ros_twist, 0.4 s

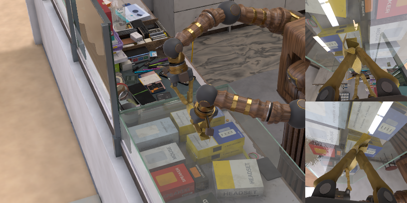R 590 -53 207, -11 33 -94, -99 -6 10, 2. L 599 94 191, -6 -35 -94, 99 6 -9, 1. Camera 1174 1350 1365, -24 -76 -61, -94 34 -5

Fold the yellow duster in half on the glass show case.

right_twist: {linear: {x: -0.002, y: 0.005, z: 0.024}, angular: {x: 0.00, y: -0.23, z: 0.00}}
right_gripper: {position: 0.000}
left_twist: {linear: {x: -0.008, y: 0.002, z: 0.035}, angular: {x: 0.03, y: -0.21, z: 0.00}}
left_gripper: {position: 0.000}
